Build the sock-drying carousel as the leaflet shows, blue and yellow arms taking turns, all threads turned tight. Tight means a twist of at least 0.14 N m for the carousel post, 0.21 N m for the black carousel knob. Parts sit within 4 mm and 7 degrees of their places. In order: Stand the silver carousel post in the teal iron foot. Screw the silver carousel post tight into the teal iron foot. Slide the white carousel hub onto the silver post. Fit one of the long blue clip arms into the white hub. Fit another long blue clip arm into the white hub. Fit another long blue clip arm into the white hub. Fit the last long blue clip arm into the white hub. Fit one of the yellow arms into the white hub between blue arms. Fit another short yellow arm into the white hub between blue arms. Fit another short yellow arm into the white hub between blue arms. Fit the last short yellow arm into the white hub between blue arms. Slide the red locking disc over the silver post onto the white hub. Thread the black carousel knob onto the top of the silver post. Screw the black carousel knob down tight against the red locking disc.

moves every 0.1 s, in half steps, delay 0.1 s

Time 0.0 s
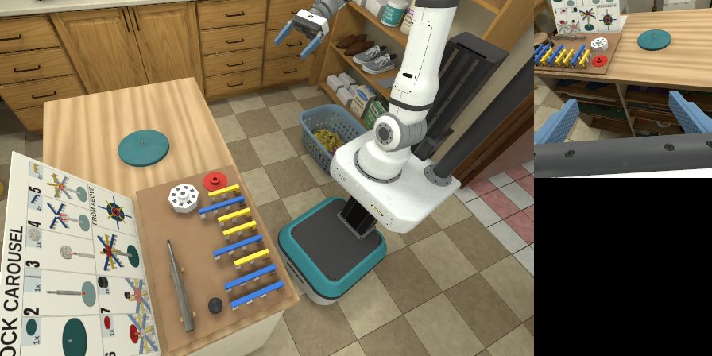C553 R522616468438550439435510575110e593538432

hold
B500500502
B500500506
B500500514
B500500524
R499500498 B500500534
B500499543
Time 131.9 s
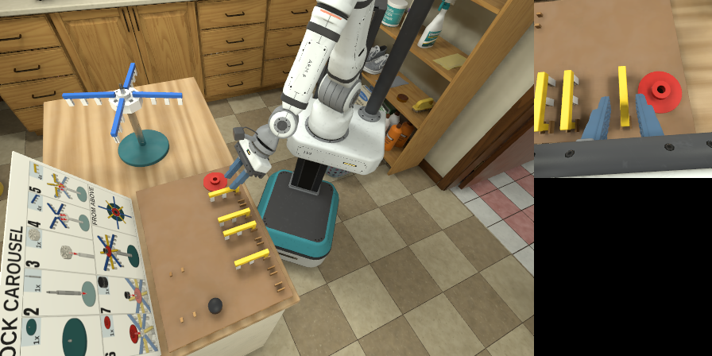C553 R484663368445579474457500590030e548539425

R495550496500502500500
R498538497
R501522502
hold
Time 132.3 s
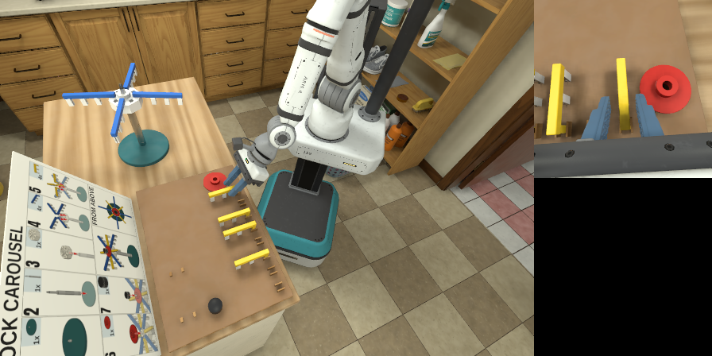C553 R483671368444579474458500591030e543542417

hold
R500498500500500500470
hold
hold
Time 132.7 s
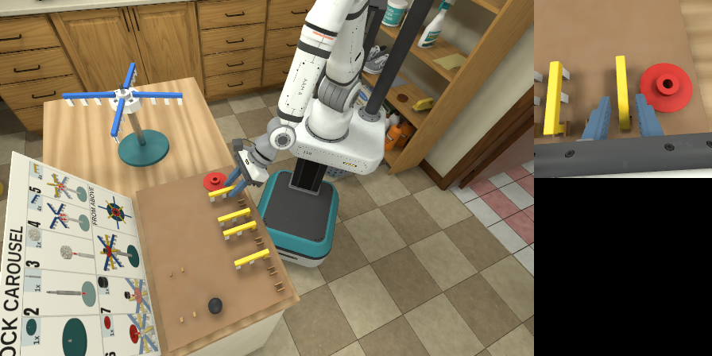C553 R483672368444579474458500591027e542542416

hold
hold
hold
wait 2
R500478500
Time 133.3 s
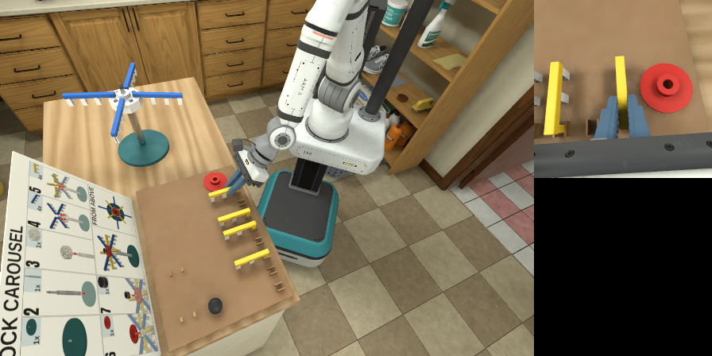C553 R483672368444579474458500591011e542542416

R500452500498500501500
R500422503497504507500
R493404505495508513500
R484394509492514520500
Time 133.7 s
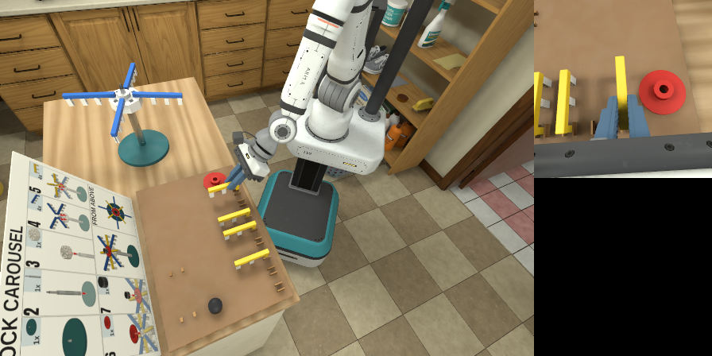C553 R483664368443578474459500591011e547539423

R474390516492520523500
R463392524492524523500
R455394529492528520500
R449398536494532516500
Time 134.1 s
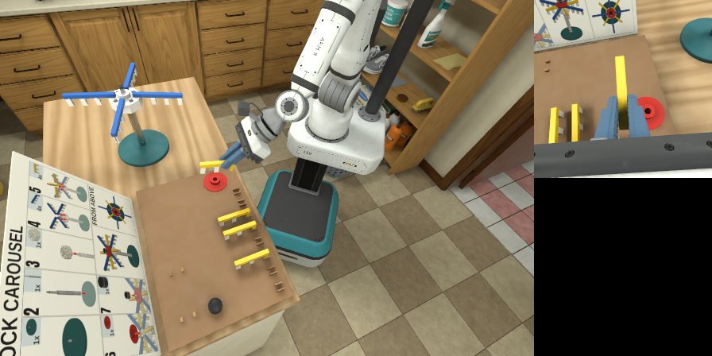C553 R478642371429567478470500595011e557535436

R449400536495534513500
R447404539494536509500
R444410542493538507500
R438424548495538503500
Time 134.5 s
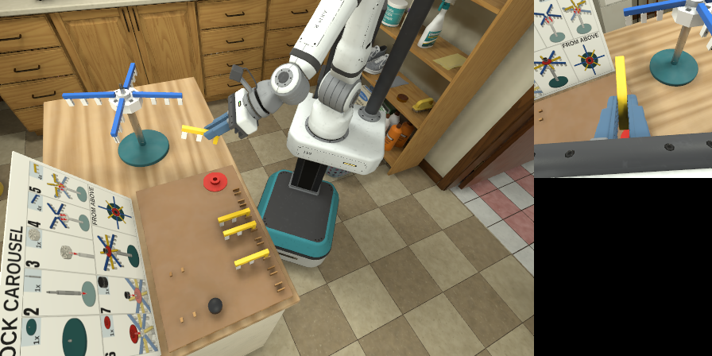C553 R468623378420560492492503600011e562534443

R435440550496538498500
R432456553498538494500
R430468554500538490500
R430484554501538487500
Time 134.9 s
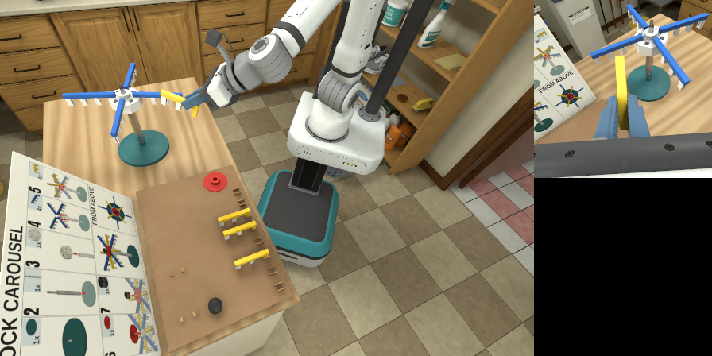C553 R455610388421560511518506598011e560535442

R430494554499536484500
R430500554497534482500
R430502554496534481500
R432504550495530482500
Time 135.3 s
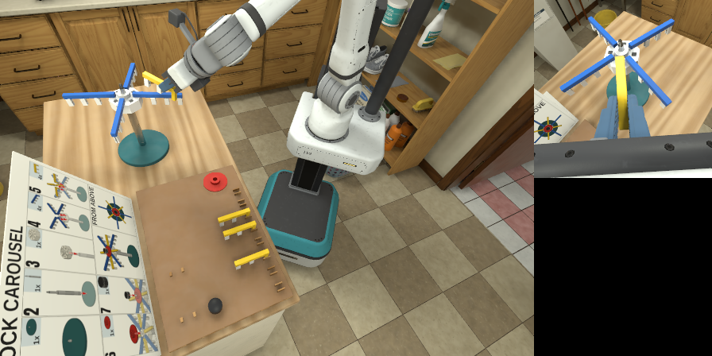C553 R441608398433569529543503590011e550536435

R439504545493526483500
R452500536495518489500
R464500525497510492500
R479500515
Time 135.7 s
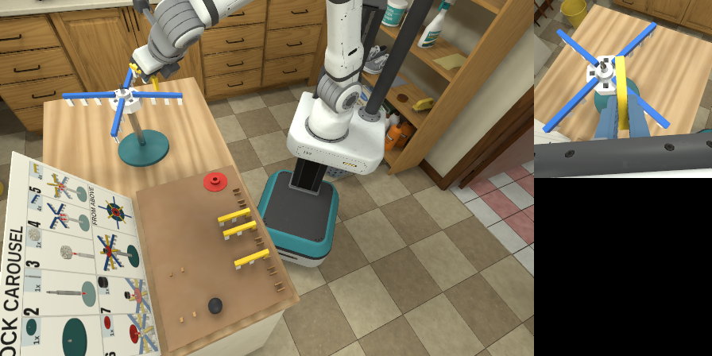C553 R429608407448577537559500581011e538540431

R489498508500502500500
hold
hold
hold
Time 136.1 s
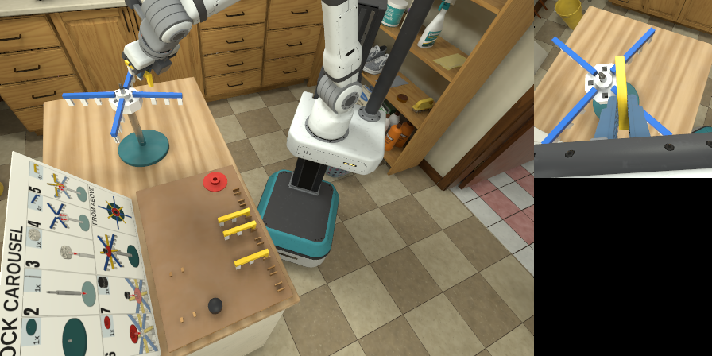C553 R426608410450578538560500580011e535541431

hold
R479502512
R456506524
R430510537
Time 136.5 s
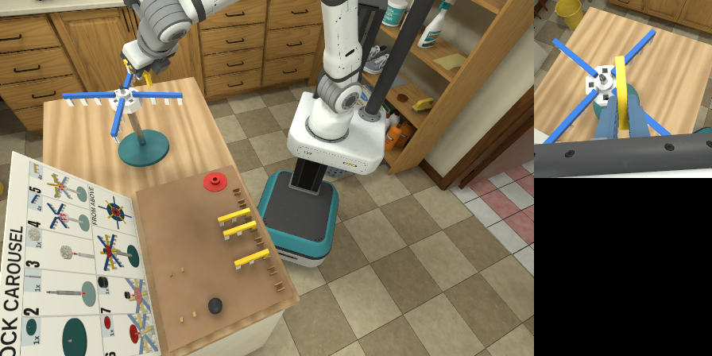C553 R424608411450578538560500580011e534541430

R419510542
R415512542
R414518538
R426534520
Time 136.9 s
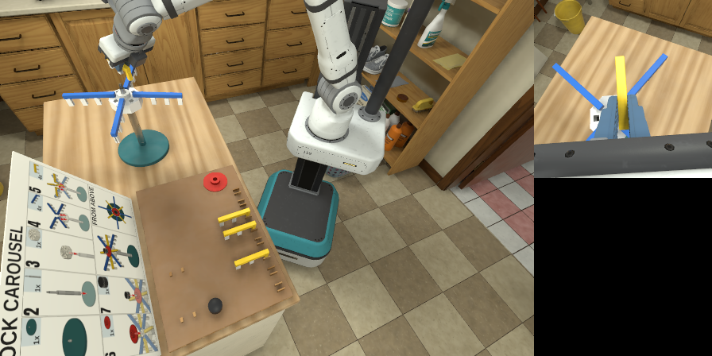C553 R408611419450578538560500580011e524545430

R442546504
R468548496
R485542496
R499532498
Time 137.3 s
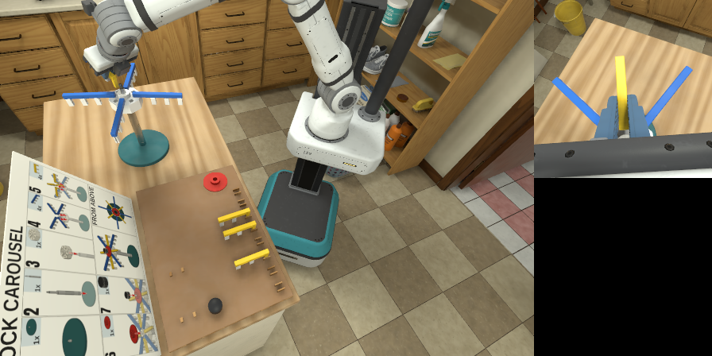C553 R398620420450578538560500580011e513552428

R500524500
hold
R501504502
hold
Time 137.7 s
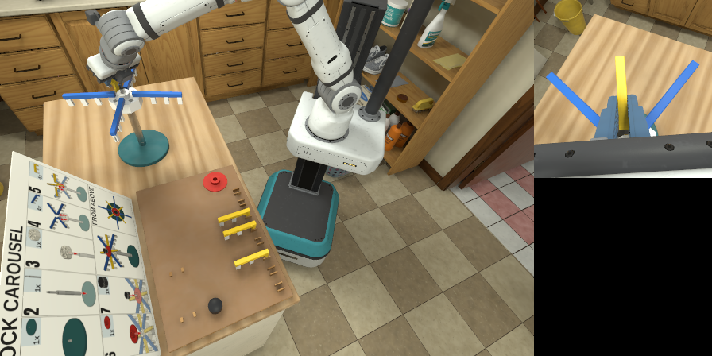C553 R398624420450578538560500580011e511553428

R500500500
hold
hold
R500510500
R500520500
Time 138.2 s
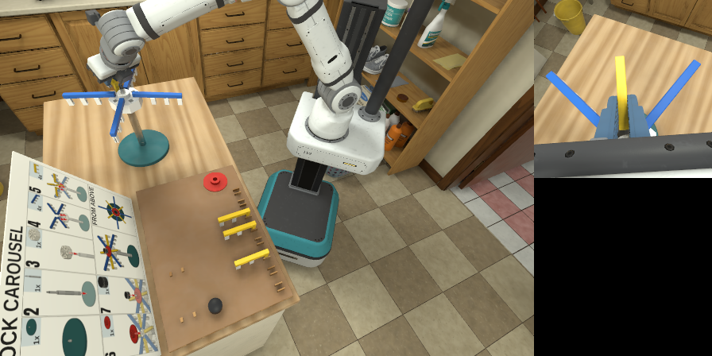C553 R398624420450578538560500580011e511553428

R500526500
R500520500500500500515
R500512500
hold
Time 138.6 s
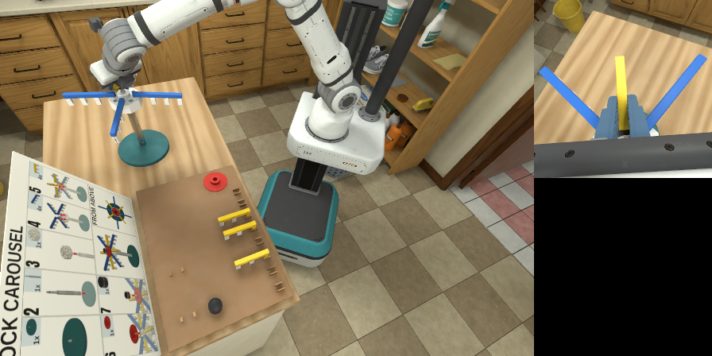C553 R398628420450578538560500580011e510554427

hold
hold
hold
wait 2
R489492495500488500500
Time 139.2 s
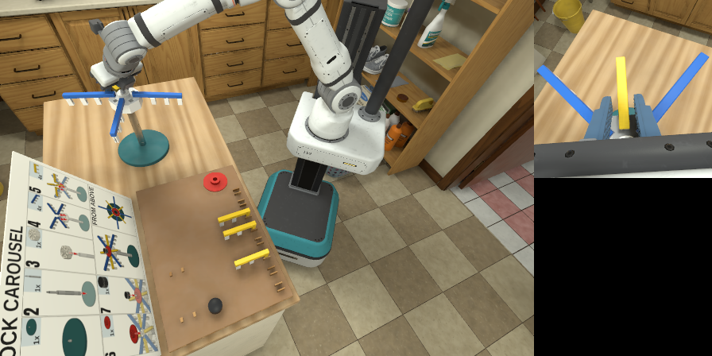C553 R398628420450578538560500580026e510554427

R478486486500476500500
R471486479500470500500
R472494471500470500507
R476498463500468500500
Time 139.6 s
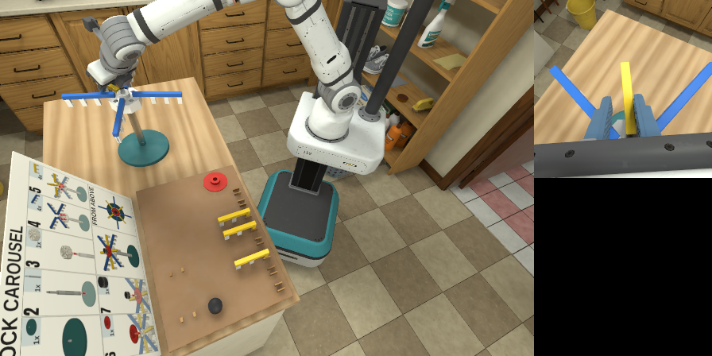C553 R394627417446578531550500587026e510554428

R485500457500468500513
R495500455500470500500
R505500455498470501500
R513500459498468501500
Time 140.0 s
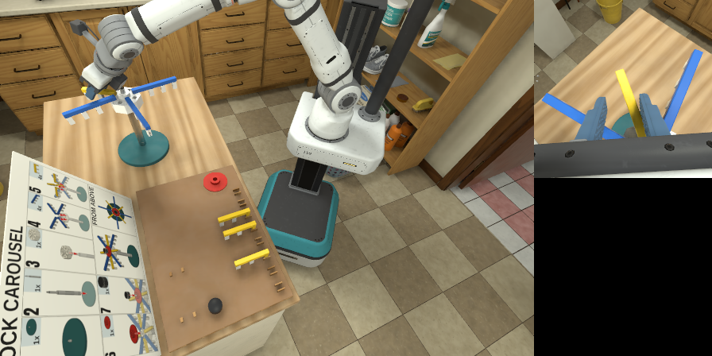C553 R391626409440578519530500595039e510554428

R518498466500468500500
R520500469500470500500
R519500472500470500500
R521500478500468500500
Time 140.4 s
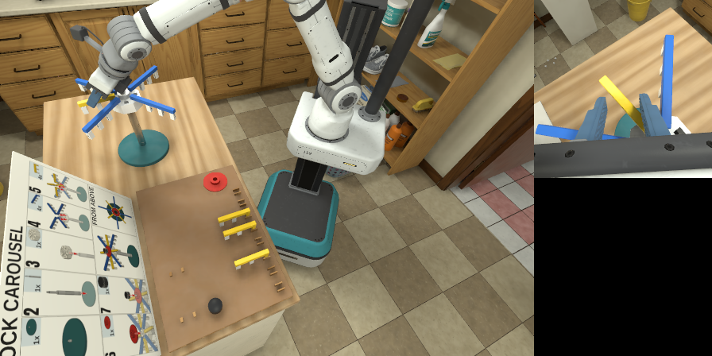C553 R394626402437578506509500600039e514551428

R520500483500470500500
R513500491500482500500
hold
hold
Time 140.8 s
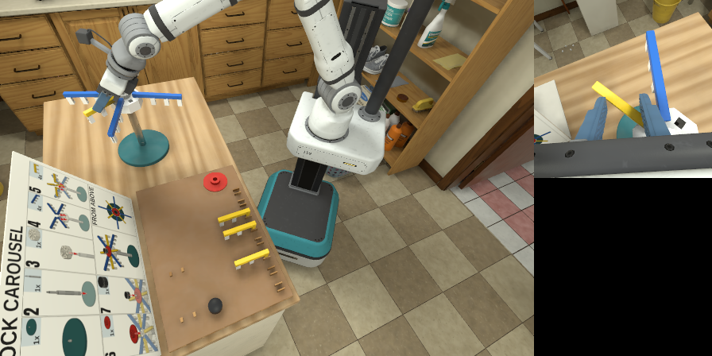C553 R397626398437578494491500600039e517549430

hold
R500500500
hold
R500496500
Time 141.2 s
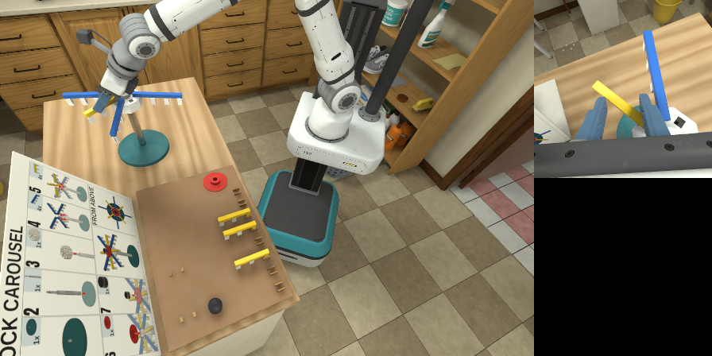C553 R397626398437578494490500600039e517549430

R500476500499498498500
R503452498499498498491
R524440488500496500500
R550444474500494500500
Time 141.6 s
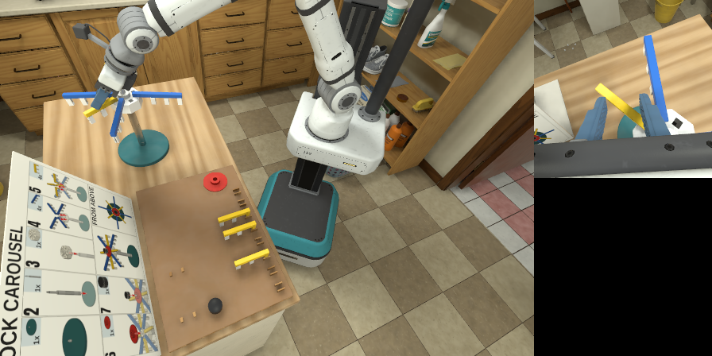C553 R397622398438578493490500599038e518548431

R579464459500492500500
R595484451500490500500
R603498448500490500500
R601500446500492500500
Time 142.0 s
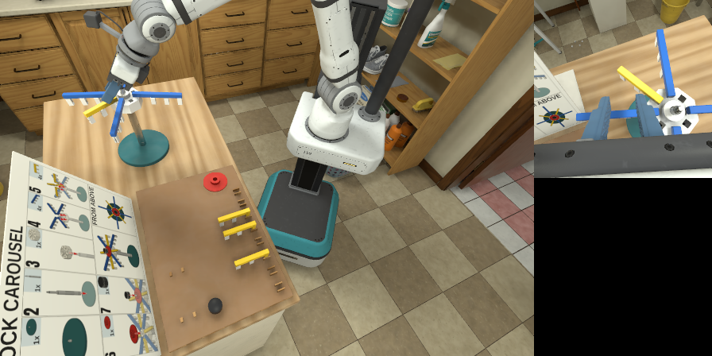C553 R411614391438578490485500599030e530542432

R603504448500492497500
R600508447500490497500
R598518448499490498500
R597528450500490500500
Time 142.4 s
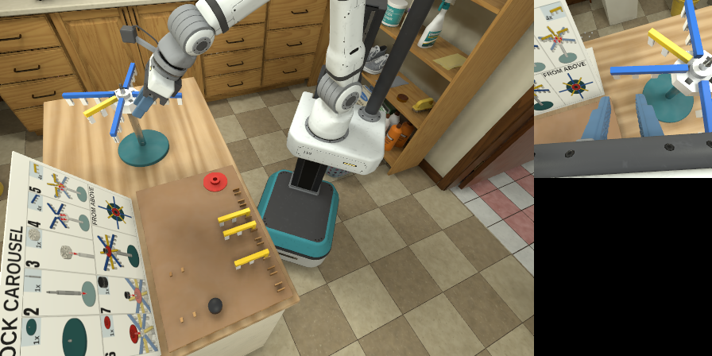C553 R431615381439578487479500598030e543538434

R593544452500492500500
R587558454499492498500
R582568457499490498500
R581572458500490497500
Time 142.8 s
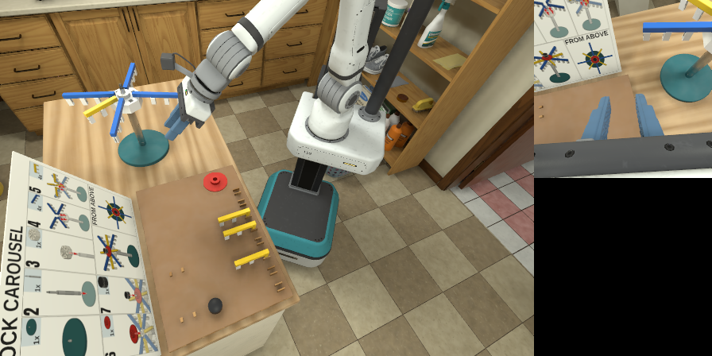C553 R450623371440578483473500596030e550536434

R581572458502490499500
R578572458500490500500
R578574458499490498500
R579572459499492498500
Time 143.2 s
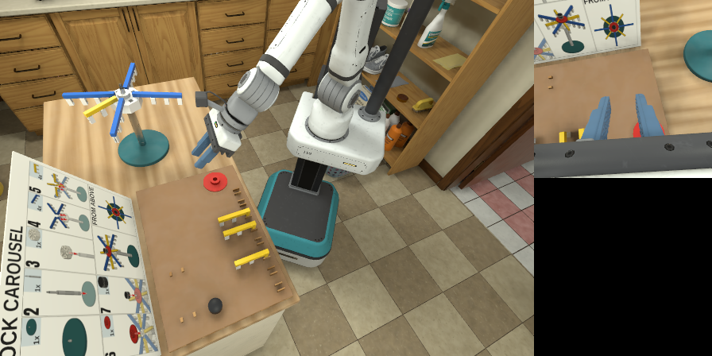C553 R466637363441578479466499594030e551537431

R579572459499492498500
R576570459500492500500
R570566463499492498500
R559558469499492498500
